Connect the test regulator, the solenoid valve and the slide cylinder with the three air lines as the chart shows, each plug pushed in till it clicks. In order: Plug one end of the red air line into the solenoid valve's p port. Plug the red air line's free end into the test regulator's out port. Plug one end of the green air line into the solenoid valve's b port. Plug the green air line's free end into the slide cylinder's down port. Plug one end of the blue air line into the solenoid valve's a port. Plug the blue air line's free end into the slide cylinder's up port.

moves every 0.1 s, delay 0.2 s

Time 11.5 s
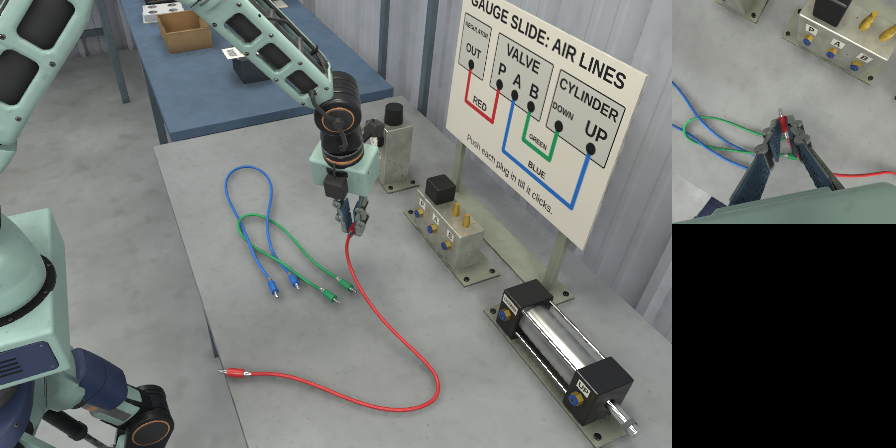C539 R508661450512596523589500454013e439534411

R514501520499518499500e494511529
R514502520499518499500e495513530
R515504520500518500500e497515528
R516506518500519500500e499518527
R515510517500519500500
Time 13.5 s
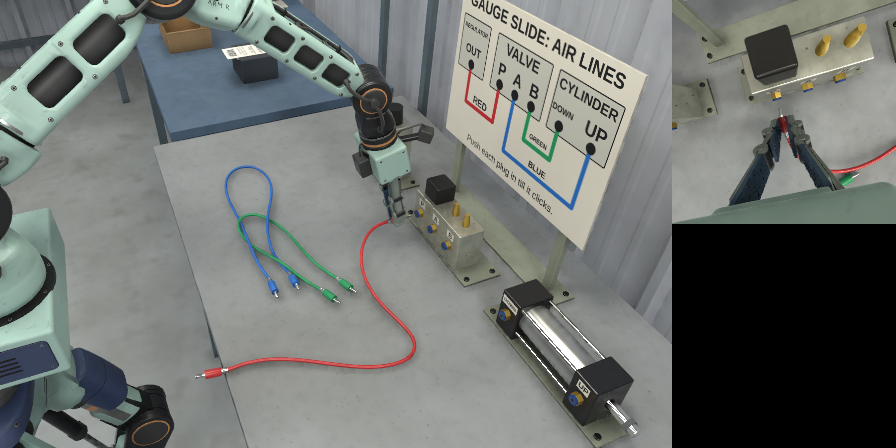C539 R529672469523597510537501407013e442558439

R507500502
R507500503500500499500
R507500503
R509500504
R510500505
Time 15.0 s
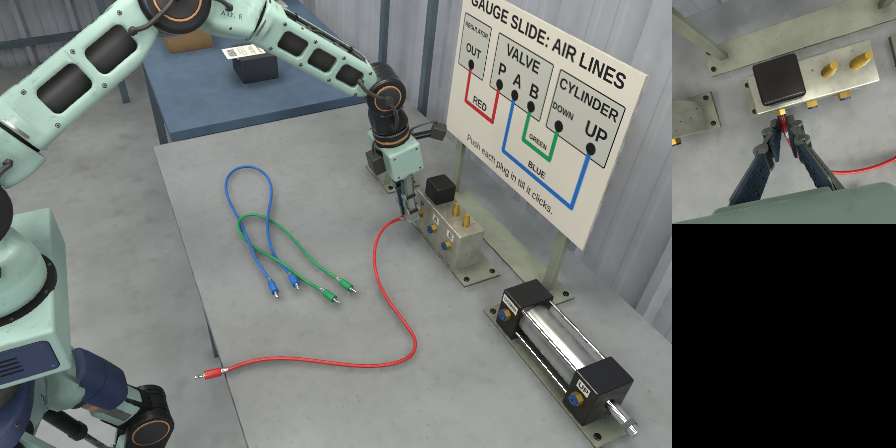C539 R534673471525596511537501407013e444562439

R498499499500500501515
R499500500
hold
hold
hold
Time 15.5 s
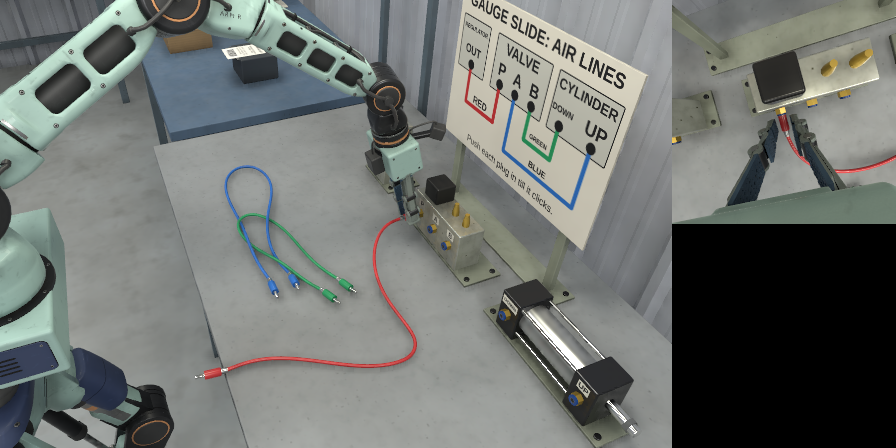C539 R534673471524597511537501407028e445562439

hold
R495490498500498500512
R490480495500495500500
R487477492500490500500
R485482490500485501500
R483486488500482501500
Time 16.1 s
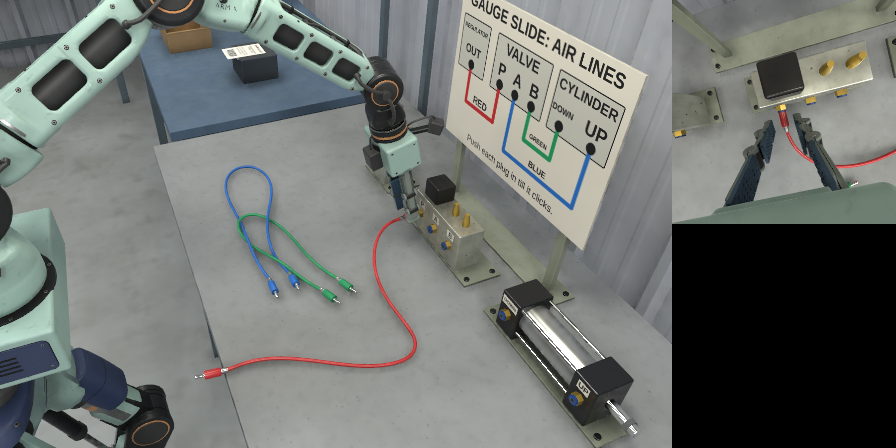C539 R531667470524596512542501409040e442555436

R482487486500481500500
R482491484500481500500e496479480
R481494483500481501500
R481497482500481501500
R482498481500481500500
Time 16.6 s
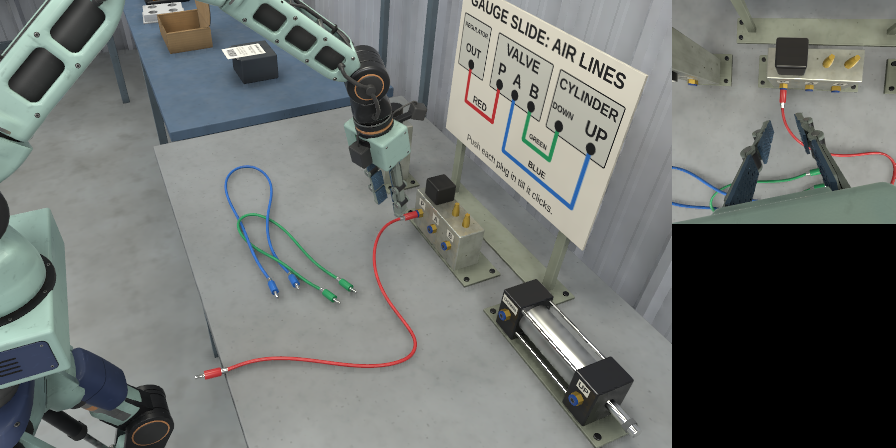C539 R521660462519596519571500429040e440542424

R482499481500482500500
R482500481500482501500
R482501481500481501500
R482501480501481501500
R482500481501482501500
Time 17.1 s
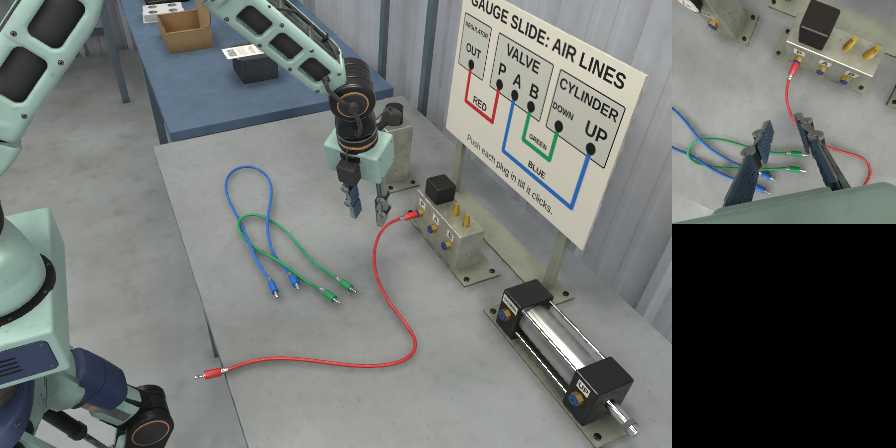C539 R511659452511596525591500458040e440535411

R481500481500481500500
R481500481500481500500
R482500481501482501500
R482501481501482501500
R482500481500481501500
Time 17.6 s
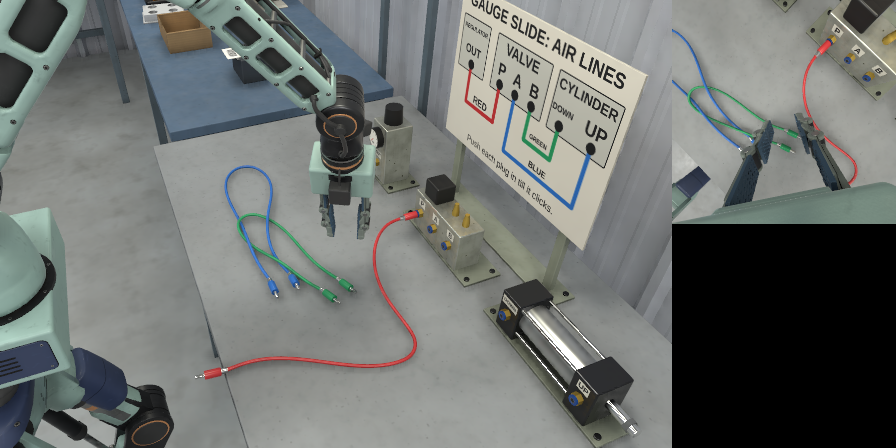C539 R501659441502596528600500493040e440531400

R481500481500481501500
R482501480500481500500
R482501480501482500500e497497491
R482500481501482501500e497497492
R482500481500481501500
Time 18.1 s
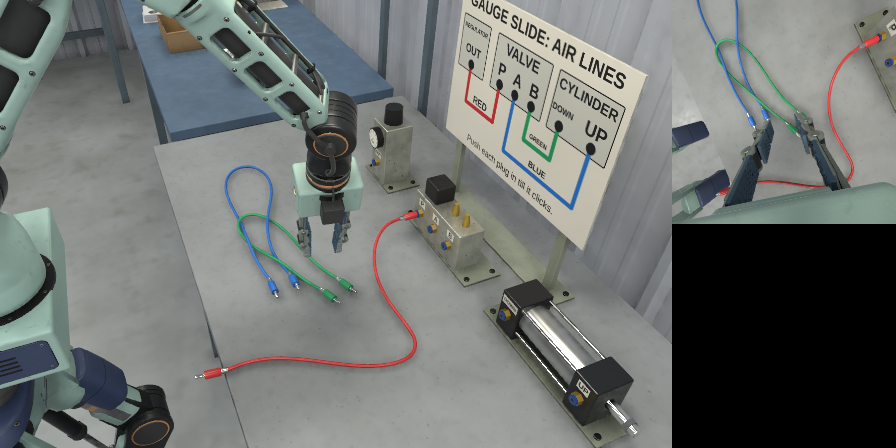C539 R491660430492596528596499529040e439529392

R482500480500481501500
R481500481500481501500
R482500481500482500500
R482500480500482500500
R482500480500481501500
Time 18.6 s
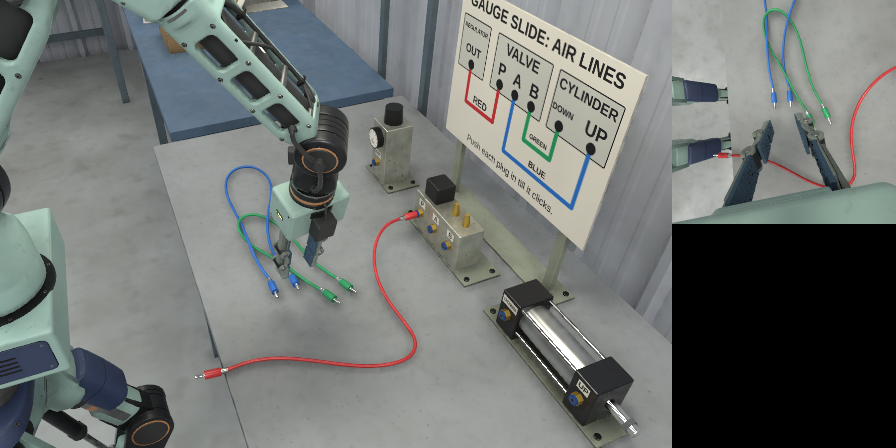C539 R481660419482596523579500561040e437527387

R482501481501481501500
R482501481501481501500
R481500480500482501500
R482500480500482501500
R482500481500481501500
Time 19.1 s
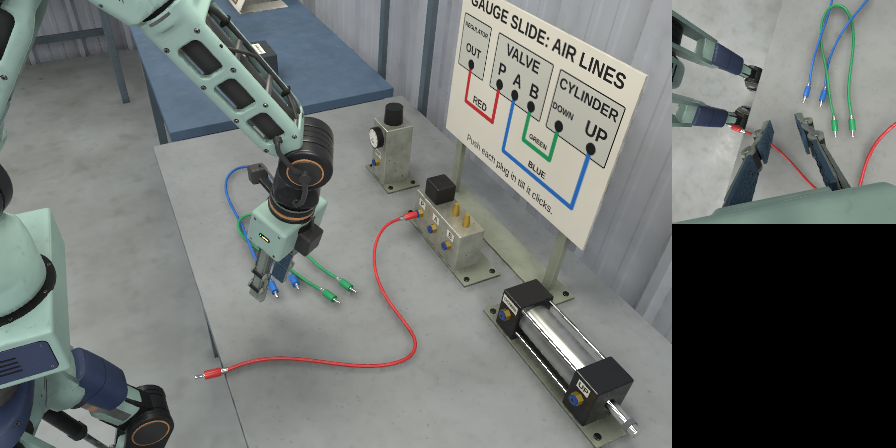C539 R471660408475595517553499585040e435526383

R482500481500481500500
R482501481500482500500
R482502480500482501500
R483505481500481501500
R483507482500481501500e499500492
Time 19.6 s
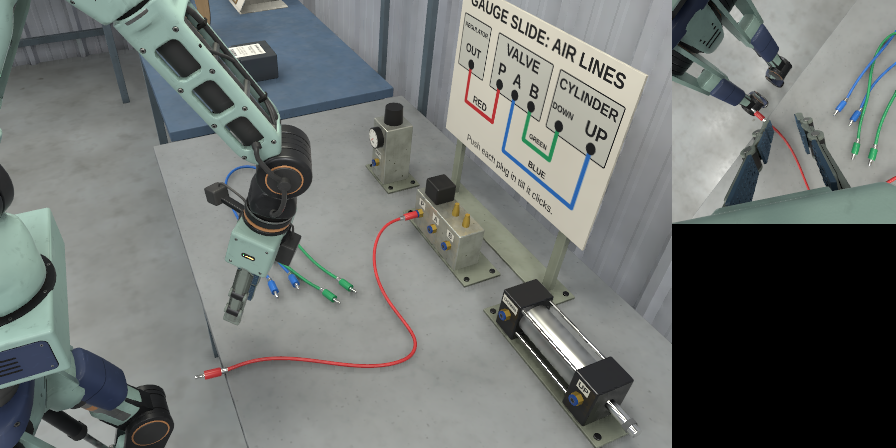C539 R461661397470595507520499598040e431524380

R484511483499482501500e503503487
R487515485499482501500e508506485
R491519490500482500500e513510487
R495520494500484500500e516511491
R498516498500488500500e515511495
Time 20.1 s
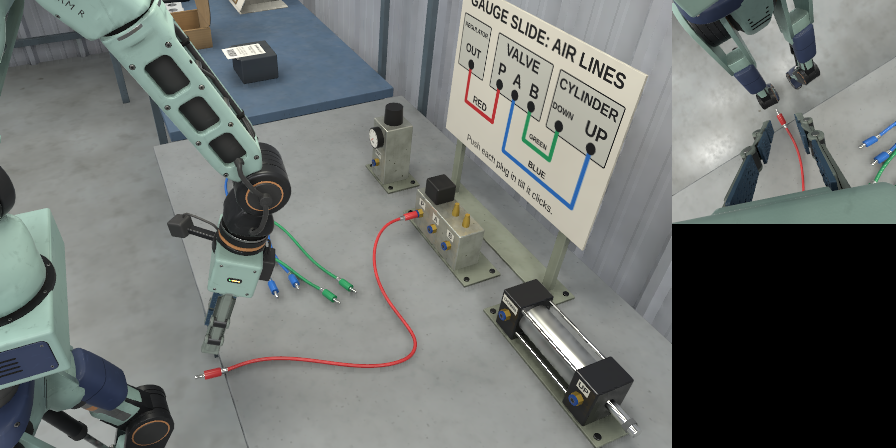C539 R453667388468595495484500599040e434526374

R499512500500492500500e511508497
R500506500500496500500
hold
hold
hold
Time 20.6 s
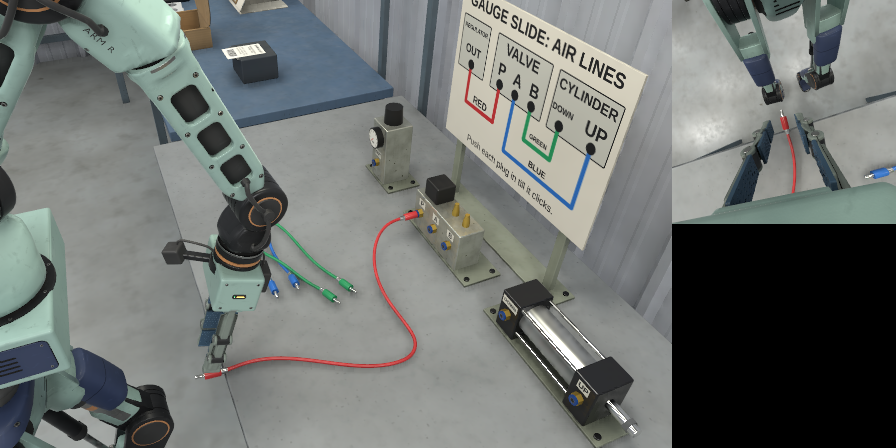C539 R452673387469595490468500595040e439530372

R499508499500500500487e507506495
R499517499e514513490
R500521499e517517489
R501521500e517517491
R500516500e513513495
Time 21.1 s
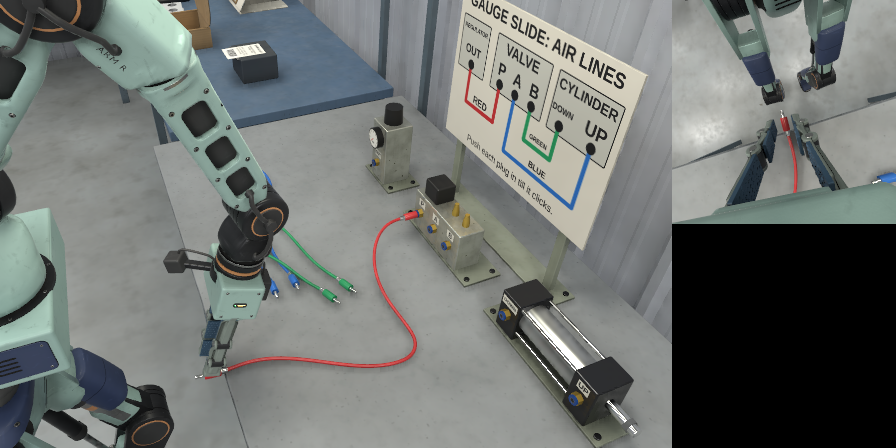C539 R452679387469595490468500595027e444535369

R500511500
R500505500
hold
R500500500
R500500500500500500473
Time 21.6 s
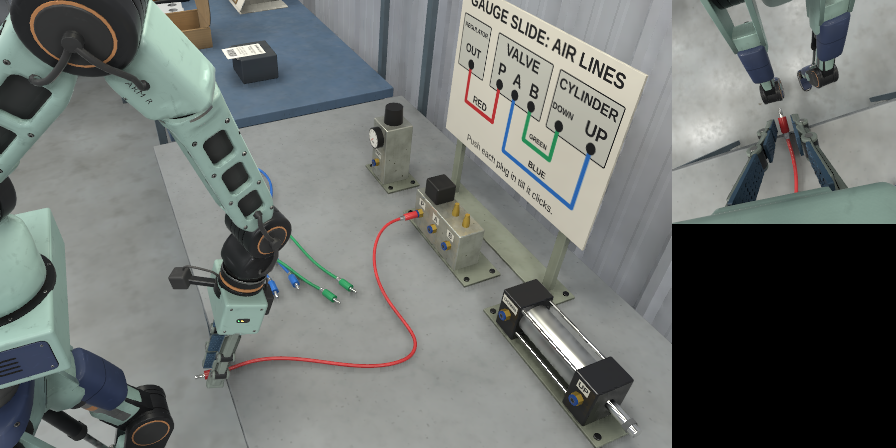C539 R452685387469595490468500595027e448539368

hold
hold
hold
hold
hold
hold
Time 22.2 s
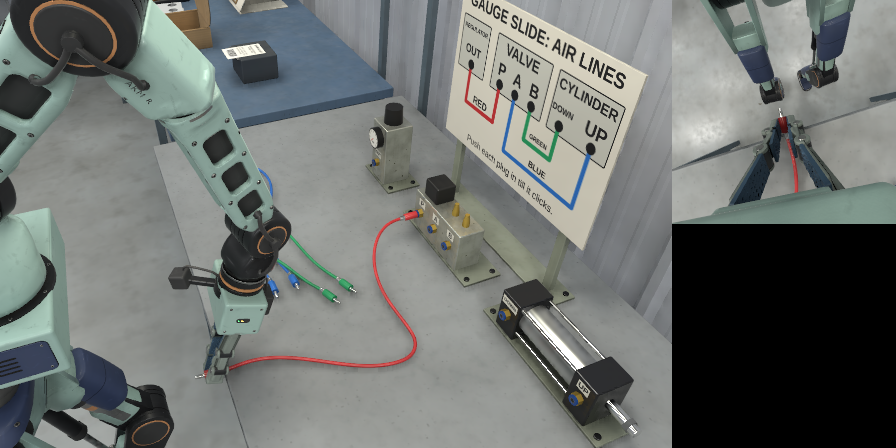C539 R452685387469595490468499595013e448539368

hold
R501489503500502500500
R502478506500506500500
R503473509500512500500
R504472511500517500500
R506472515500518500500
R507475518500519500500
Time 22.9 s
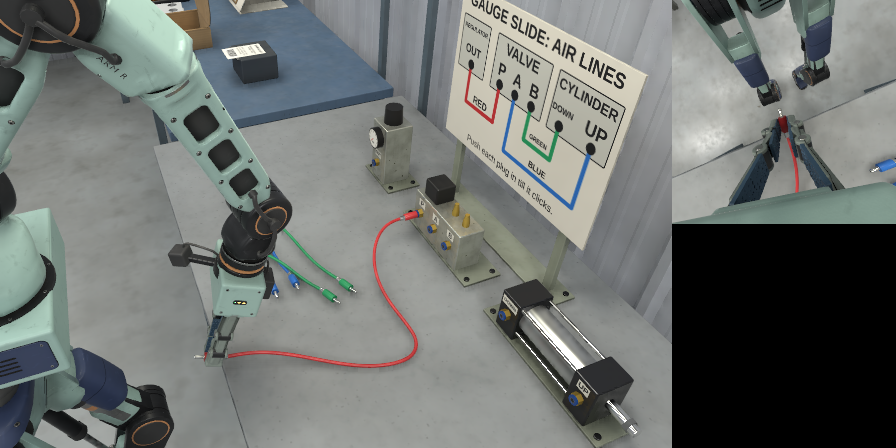C539 R453674391469595495484500599014e440532367

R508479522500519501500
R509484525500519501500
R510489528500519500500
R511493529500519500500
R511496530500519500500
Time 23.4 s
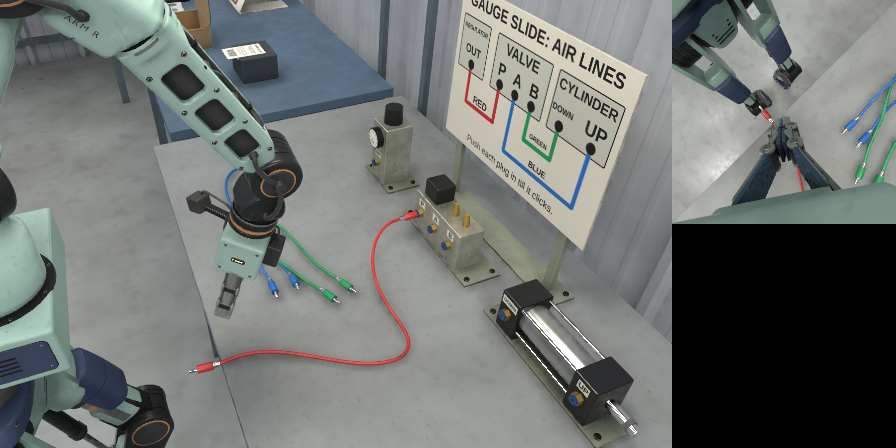C539 R458663403469595506520500598000e435527370

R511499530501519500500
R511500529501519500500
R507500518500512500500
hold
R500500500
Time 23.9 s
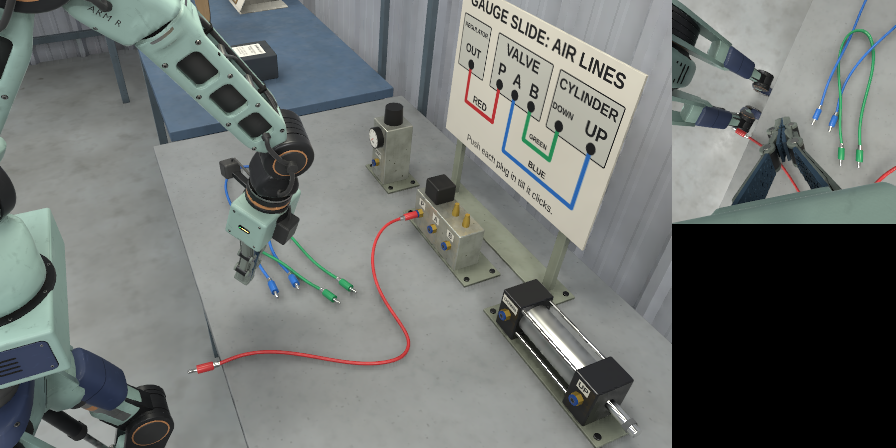C539 R463662418472595515550501587000e437528374

R500500500500500500540
R498500496500497500500
R494500490500493500500
R490499484500488500500
R489498479500485499500
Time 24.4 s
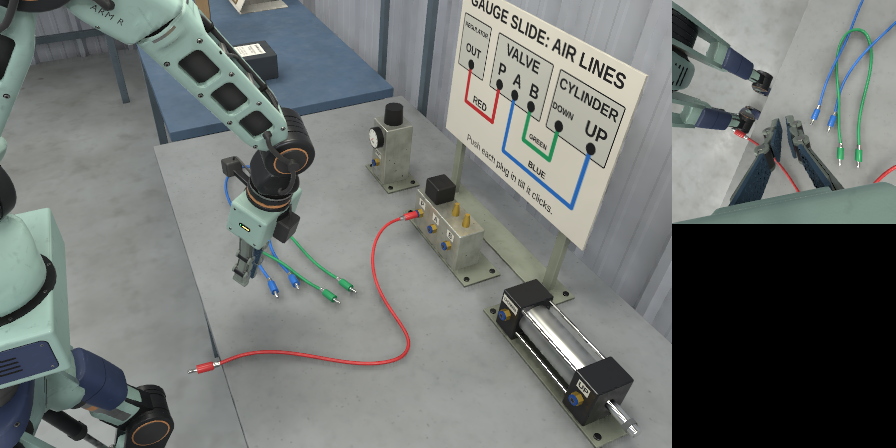C539 R462662416472595514546501589024e437528374

R488499477500484499500
R487499477500483500500
R487500478500483500500
R488501478500484499500
R487503477500484499500
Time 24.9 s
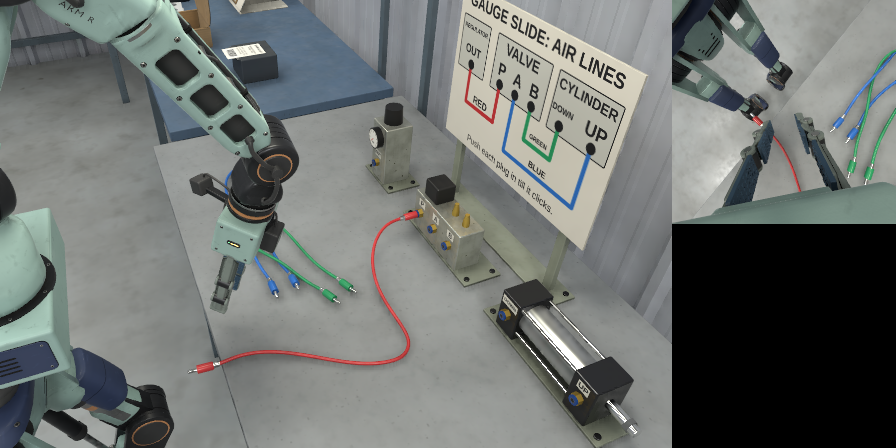C539 R455661404470595505517500599040e432525371

R488506478500483500500
R489510480500483500500
R490515483500483500500
R493519488500484499500
R497520493500486499500
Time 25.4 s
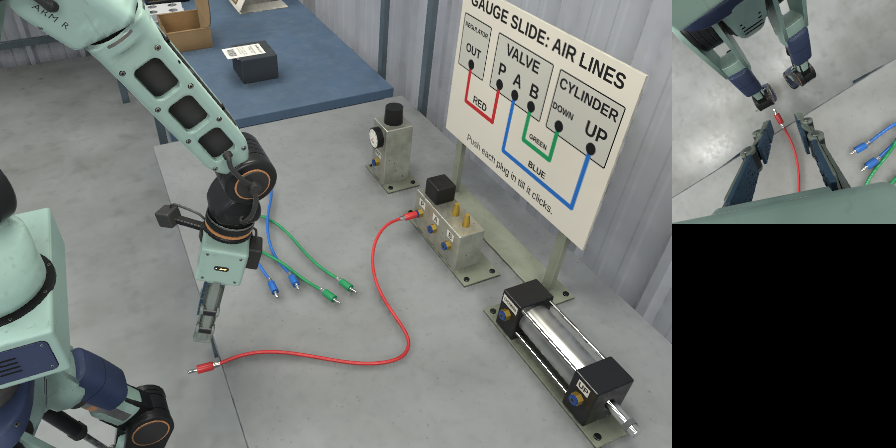C539 R449666392471596496485499599040e431525368

R499517497499488499500
R499513499499491500500
R499507500500495500500
hold
R500500500
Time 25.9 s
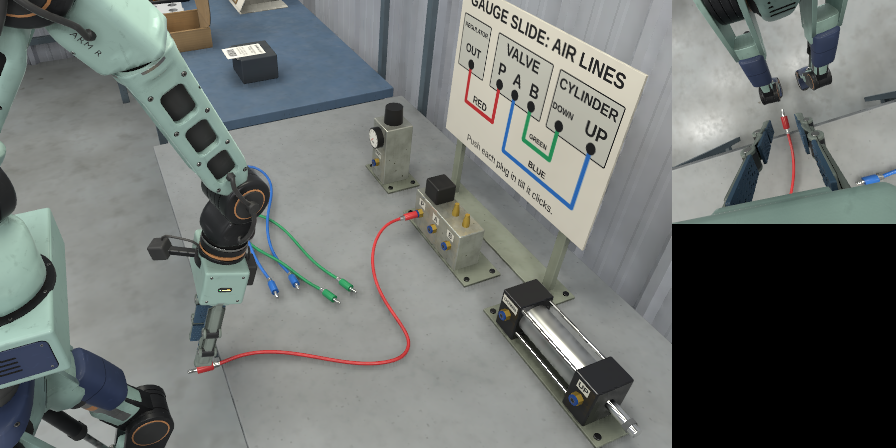C539 R448674391473596490466500594040e438530369

hold
R500500500500500500487
R500506500
R501514500
R501520499
R500521499
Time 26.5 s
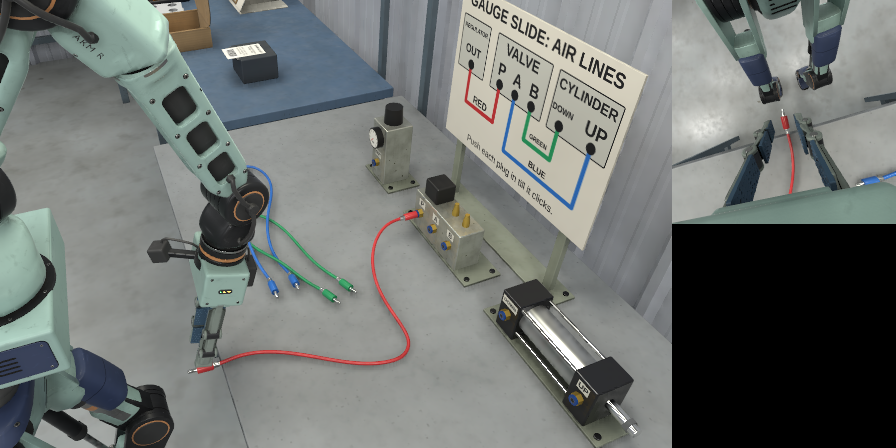C539 R448676390473596491466500594028e441532369

R500518500
R501512500
R500507500
hold
hold
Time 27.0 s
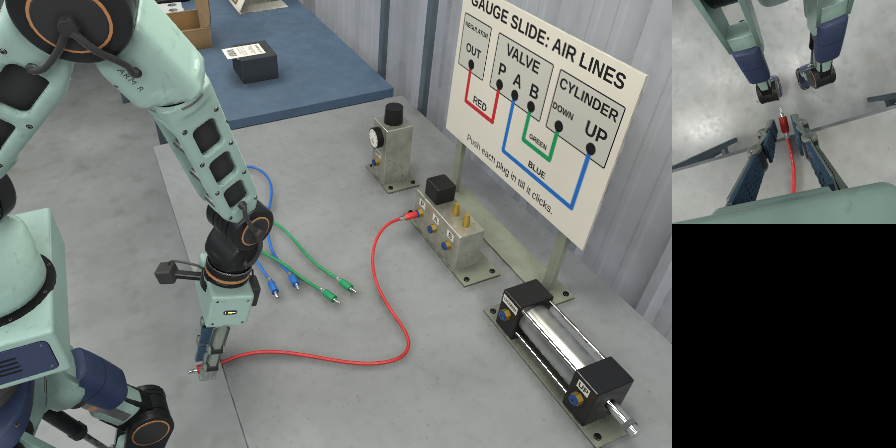C539 R448685390473596491466499594027e448537370

R500500500500500500473
hold
hold
hold
hold
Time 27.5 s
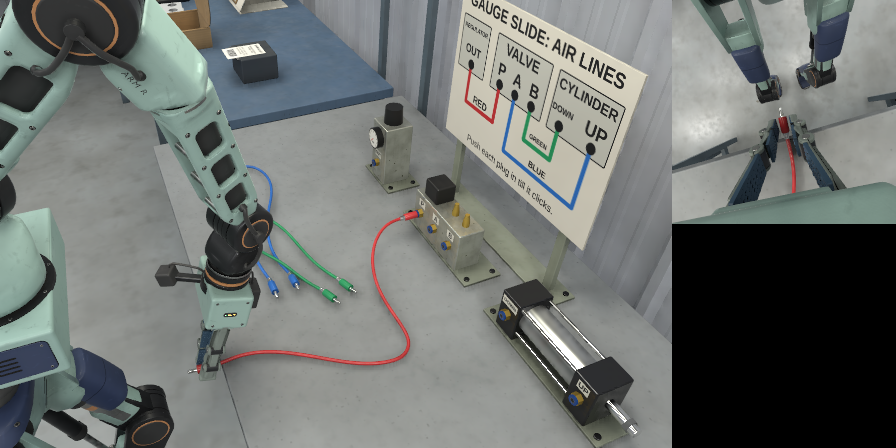C539 R448686390473596491466499594013e448538370

hold
R501488503500503500500
R503477506500506500500
R504472508500511500500
R504472510500517500500
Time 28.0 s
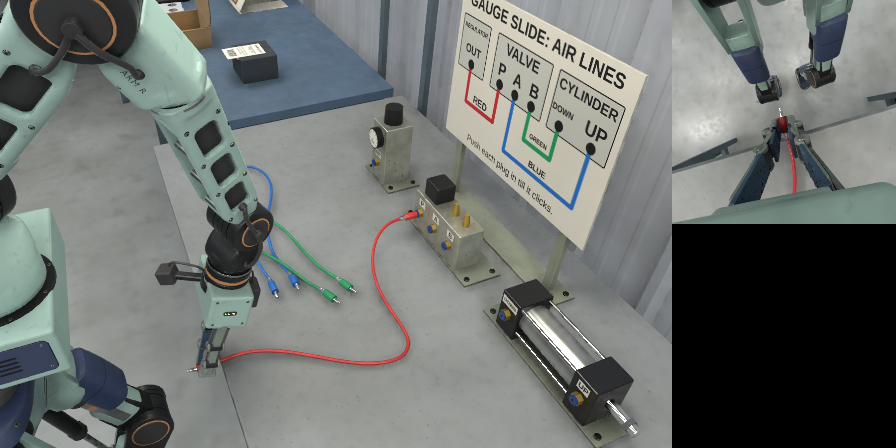C539 R449682391473596491469500595013e444534370

R505473513500519500500
R507474517500519501500
R509478521500519501500
R510483524500519501500
R511488527500520500500
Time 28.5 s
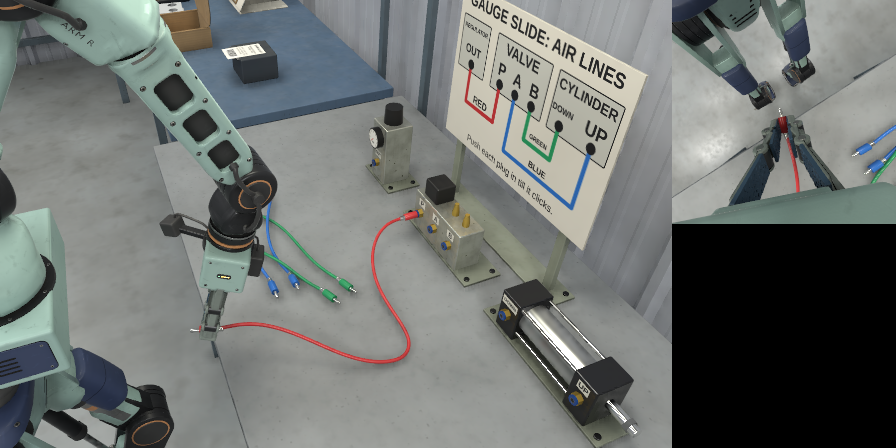C539 R452667398472596500500500600013e433526369

R512492528500520500500
R512496529500519500500
R512498530500519500500
R512500529500519500500
R513500529501519500500
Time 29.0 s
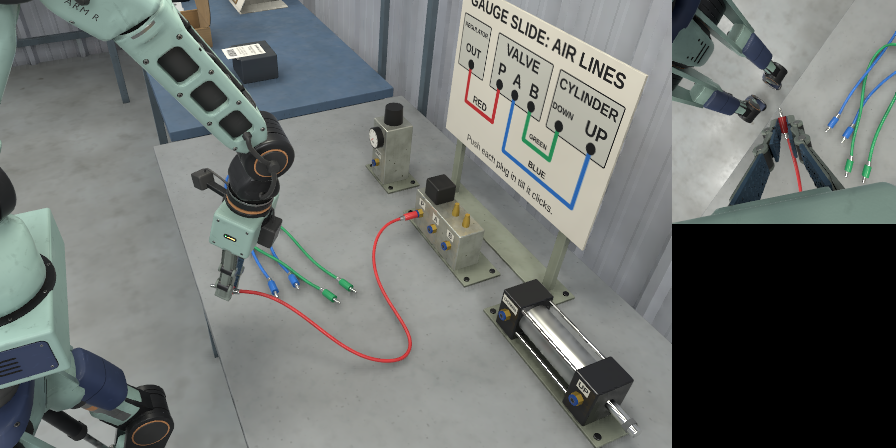C539 R458662414473596510536501593013e435526374

R513500529501519500500
R512500529500519499500
R512500530500519499500
R513500530500519500500
R513500529500519500500
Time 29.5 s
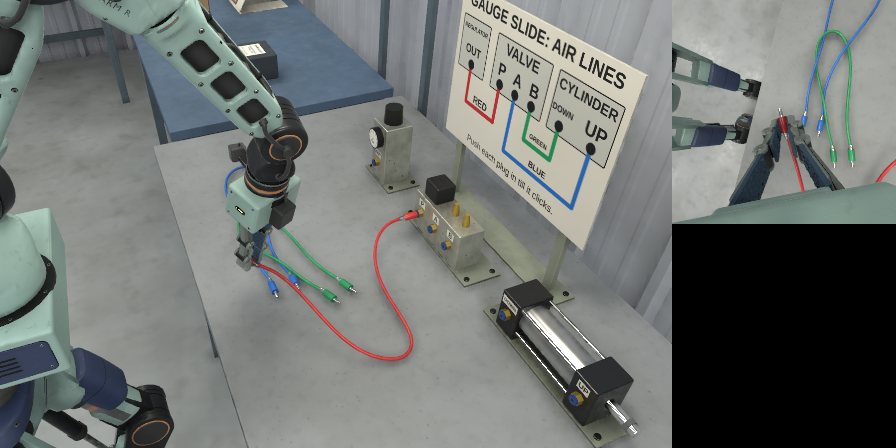C539 R464662430478596519567501574013e438528380

R512501529500519499500
R512500530500519499500
R512500529500519500500
R512500529500519500500
R513500529500519499500
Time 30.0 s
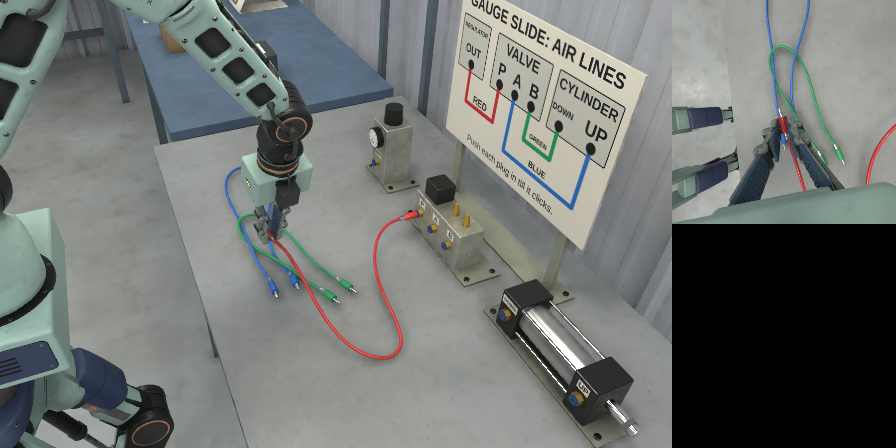C539 R471662447486596525589501545013e440530390

R513500529500519499500
R512500529500519500500
R512500529500519499500
R513500529500519499500
R513500529500519499500
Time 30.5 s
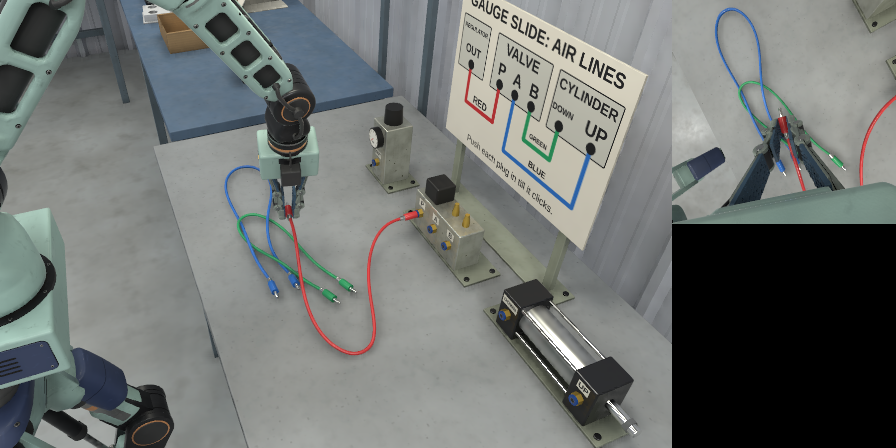C539 R478662463496596528600501510013e439531402

R513500529500519499500
R512500529500519499500
R512500529500519500500
R513499529500519499500
R513500529500519499500
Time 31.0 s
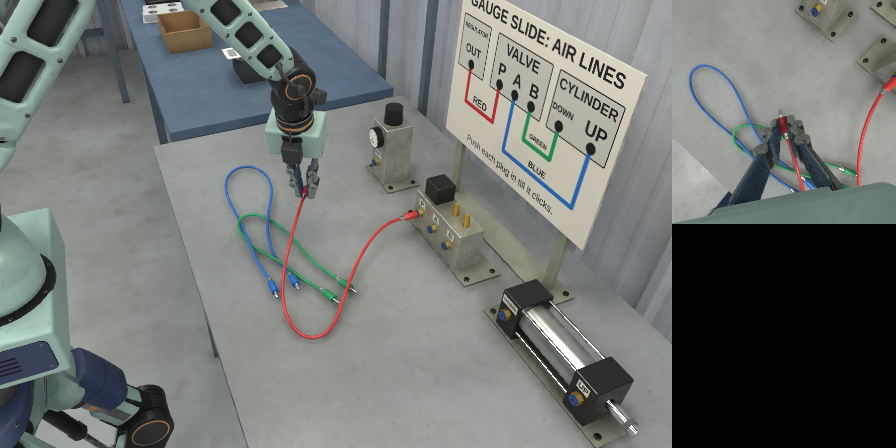C539 R485662479507596528596501473013e436534417

R512500529501519499500
R512500529501519499500
R513500529500519499500
R513501529500519499500
R513503528500519499500
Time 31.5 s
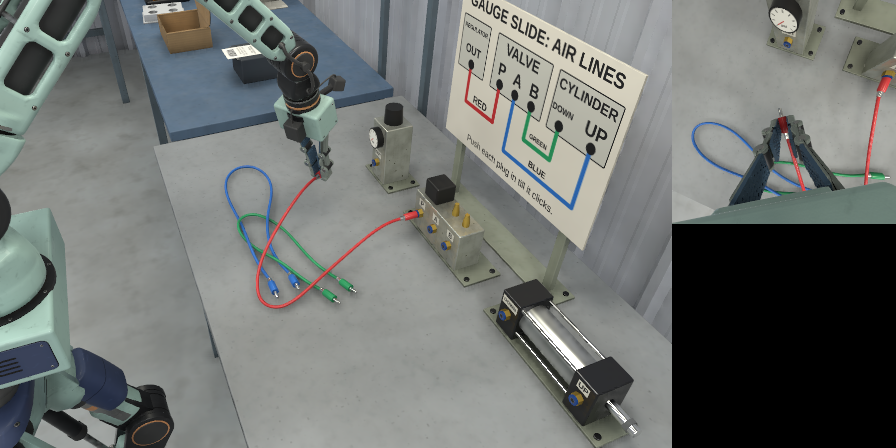C539 R492662495516596524580501441013e430541433

R514505527500520499500
R516508526500519499500
R516512523501518499500
R515515518501517499500
R514516513501515499500
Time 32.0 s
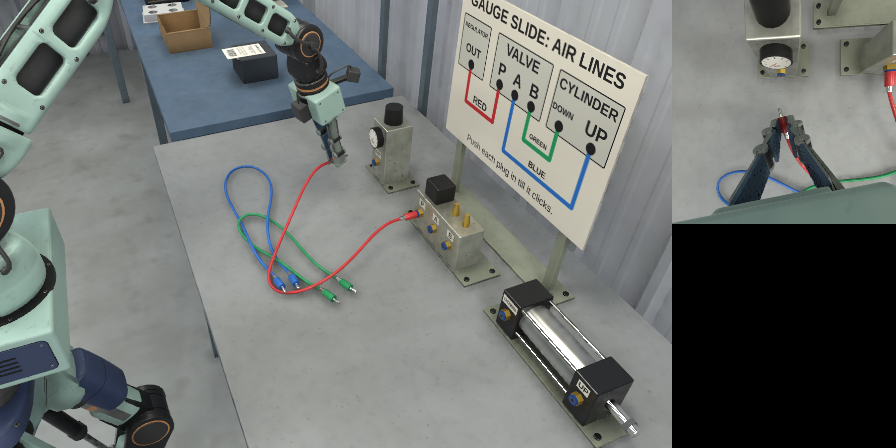C539 R500665510524596516554501416013e427556449

R511515508501508499500
R509513504
R505508501500500500500
hold
R500500500
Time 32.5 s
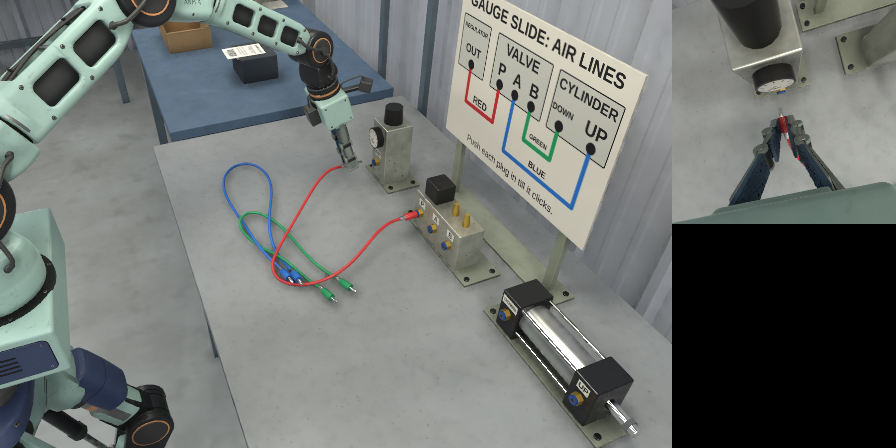C539 R506673515527595512539501408013e429567454

hold
hold
hold
hold
hold
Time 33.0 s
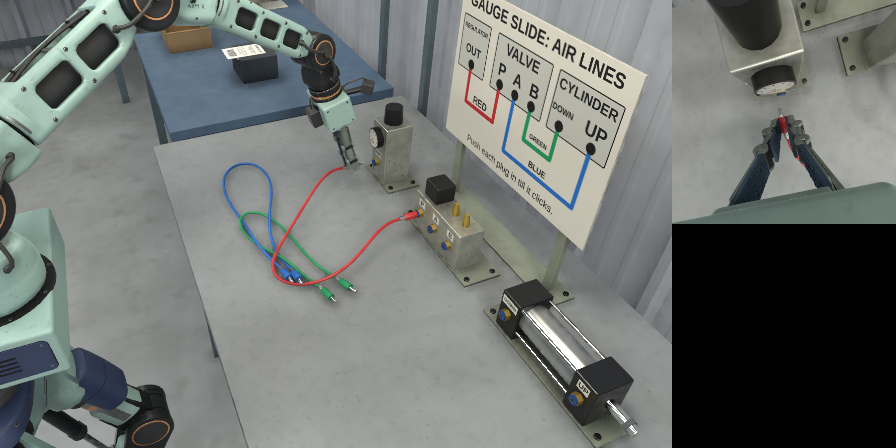C539 R506673515527596512539501408013e429567454

hold
hold
hold
hold
hold
hold
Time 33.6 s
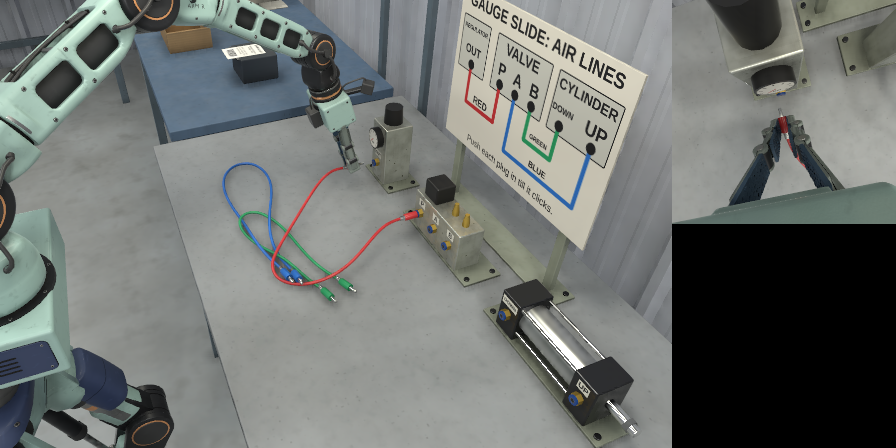C539 R506673515527596512539501408013e429567454

hold
hold
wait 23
R503500497500501500500
R507500495500502499500
R509500498
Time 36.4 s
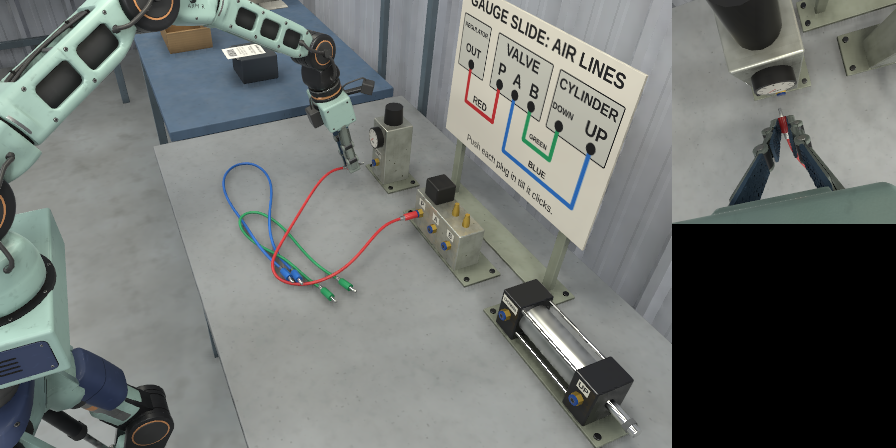C539 R507673515527596512538501408013e429567454

R509500502
R509500504
R508500504
R507500503
R507500503501500500500
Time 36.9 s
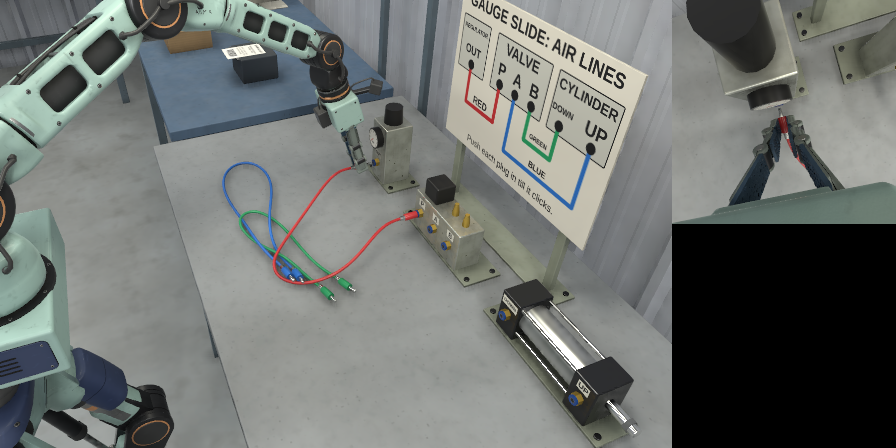C539 R511673515528595512537501407013e432571454

R508500503
R509500504
R510501505
R511501505
R511501505
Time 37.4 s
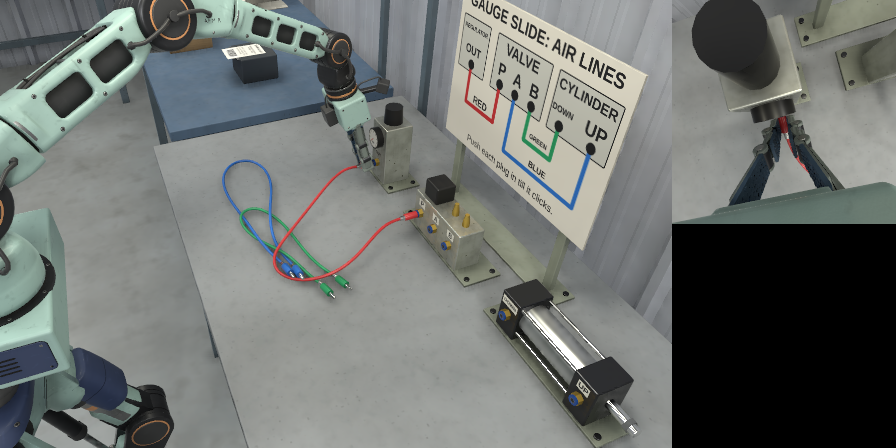C539 R514673516527596512537501407013e435575454

hold
R504501502
R500501501
R498501500
R496500499
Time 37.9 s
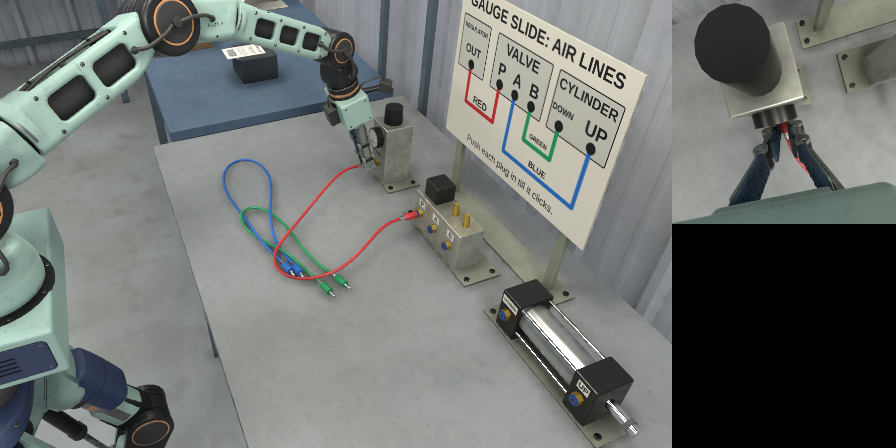C539 R515673517527595512537501407013e435575454

R496500498
hold
hold
R498500499499501501515
R499500499
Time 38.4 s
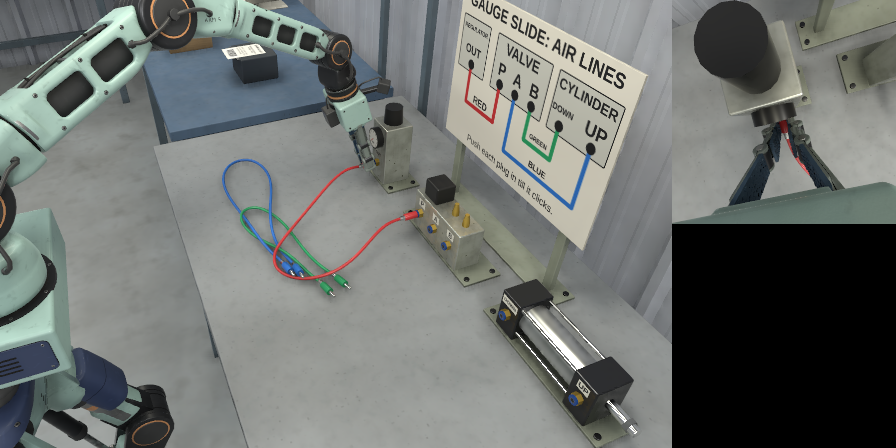C539 R515673517528595513537502407013e434573454

R500500500
R501500500
hold
hold
hold
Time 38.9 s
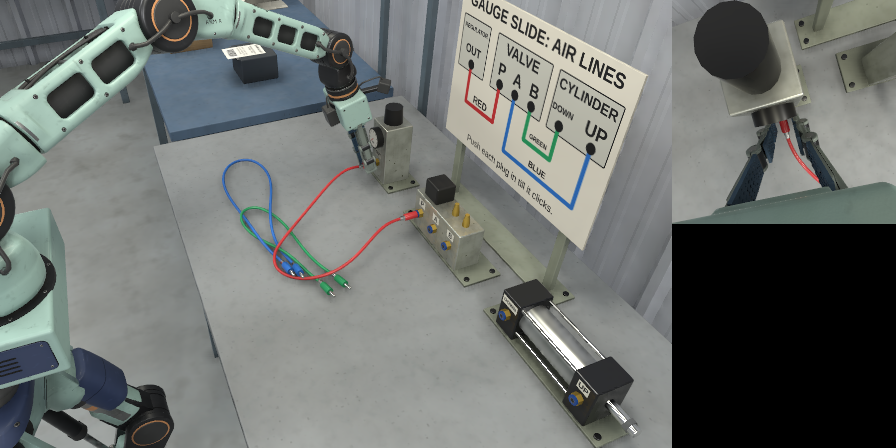C539 R515673517528595512537501407028e435574454

R495488497500502500512e491488501
R490476492500505500500e484475499
R486469482500510500500e479466497
R486472470500516500500
R488480461500519500500
R490490455499520501500
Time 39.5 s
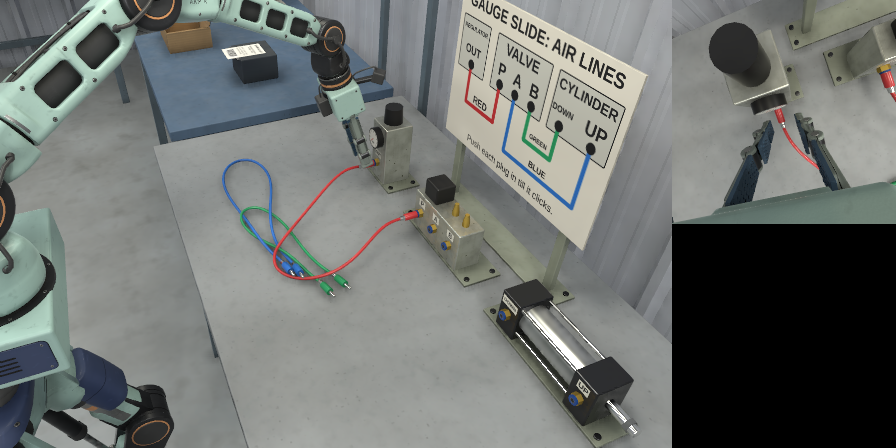C539 R510664511529595509526502403040e426560453

R493497453499520501500
R494500452499520500500
R494501452499520500500
R494501452499520501500
R494501453499519501500
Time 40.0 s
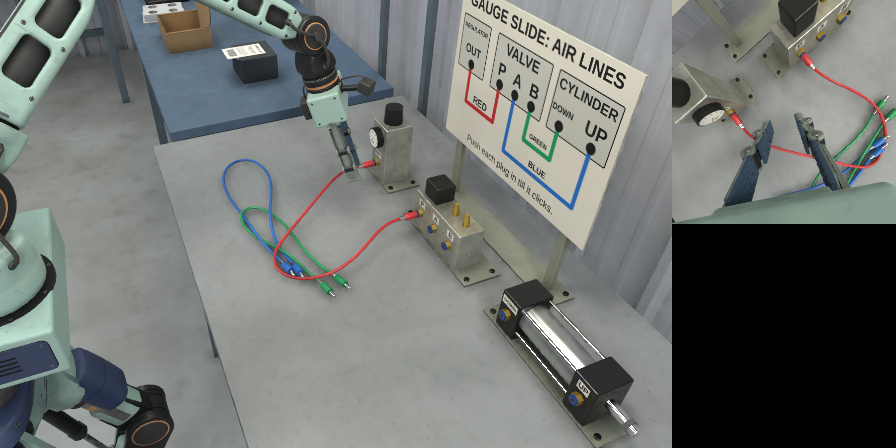C539 R505660486530595498489502401040e418548449

R494501452499519500500
R494501452499520500500
R494501453499520501500
R494504453499519501500
R495508455499519500500
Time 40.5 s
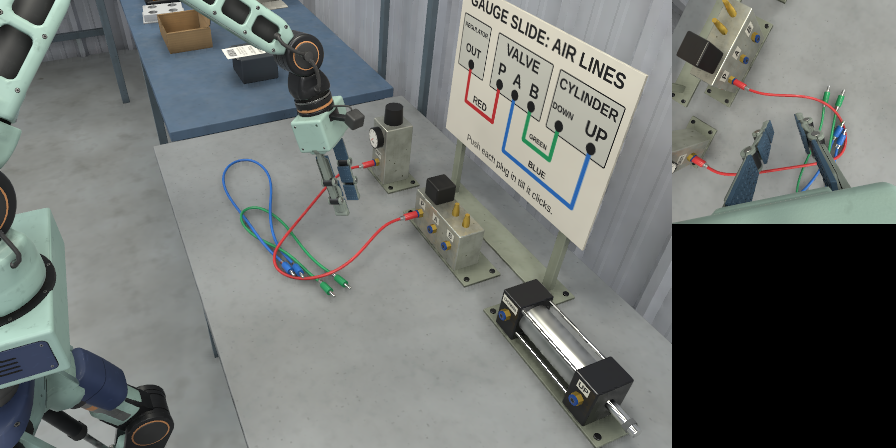C539 R502660459527596488453502412040e415543446

R495516462500518500500
R496523471500516500500
R498523483499513500500
R499519494499509500500
R499511500
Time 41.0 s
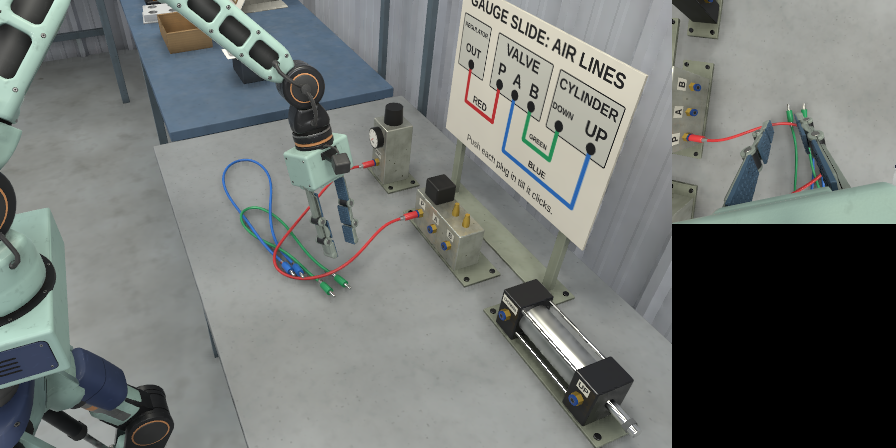C539 R500669439521596480427501432040e419546447

R500504500500501500500
hold
hold
R502507498500500500480
R504515496
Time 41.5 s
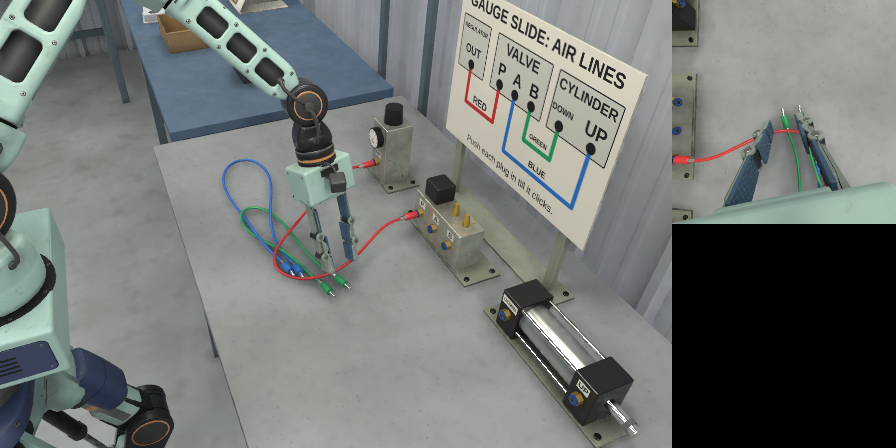C539 R500673438519596478423501436040e420549448

R505520495
R504520495e509513504
R501516497
R500511500
R497506504
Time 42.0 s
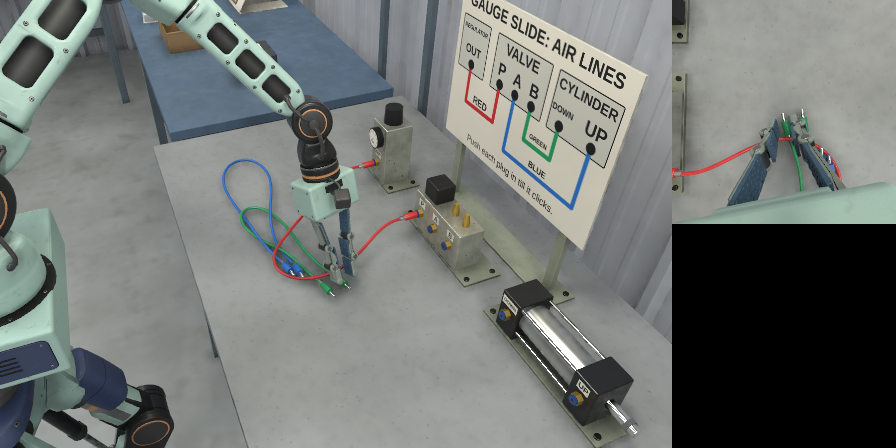C539 R501681436519596478423501437020e424555450

R493503507
R494500506
hold
hold
R500500500500500500480
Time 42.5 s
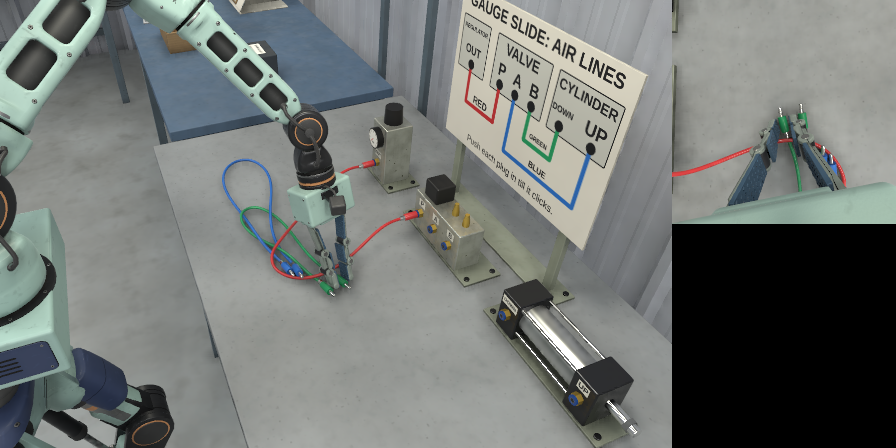C539 R499684439519596478423501437020e423556451

hold
hold
hold
hold
hold
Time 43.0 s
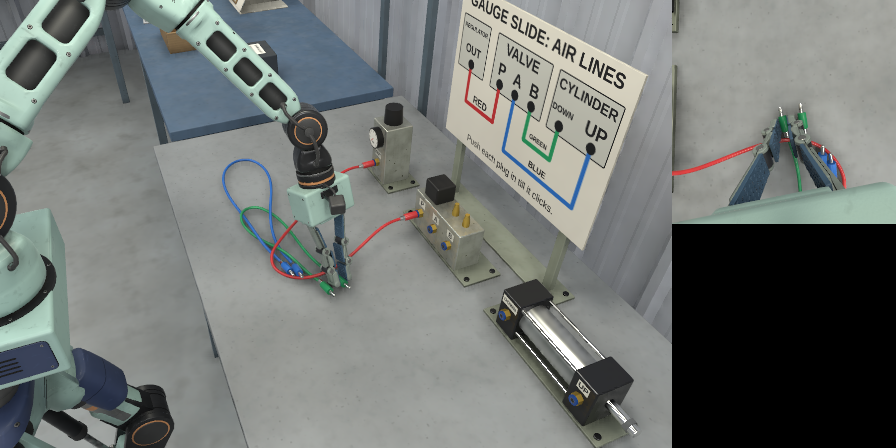C539 R499684438519596478423501437013e423556451

R503491501500498501500
R506481501500495501500
R507477501500489500500
R508478501501484500500
R509479501501482501500
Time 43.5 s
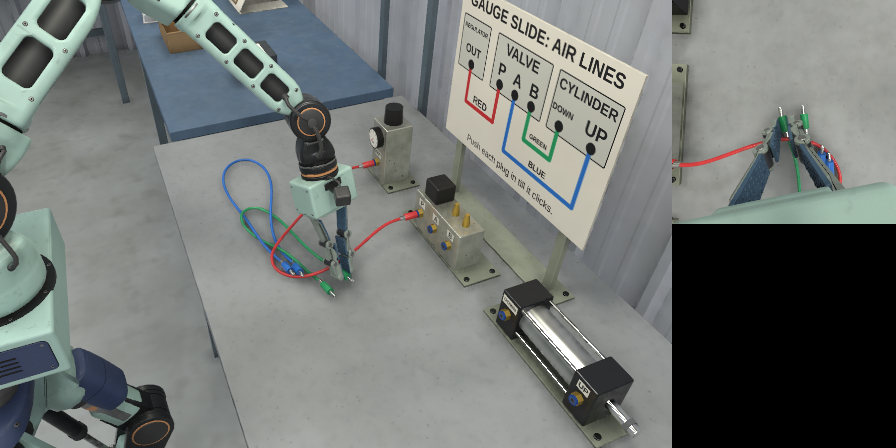C539 R501677439521596480429501430013e422551448

R511480501500482501500
R512481503500482501500
R514482503500482501500
R517484502501481501500
R519487502501481501500
